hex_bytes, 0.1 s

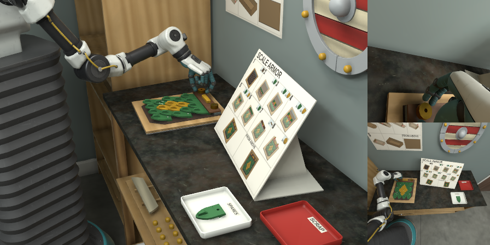R 36 698 1694, 1 100 2, 96 0 -27, 31, tips 15 24 124, 23 70 125, 6 70 125, -10 39 65, -22 39 59. Base. Camera 748, -2 44 90, 100 4 0

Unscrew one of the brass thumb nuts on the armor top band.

8008008008067FFA53AF880081B8007F97EE8008007E980080080D801800800800800800800
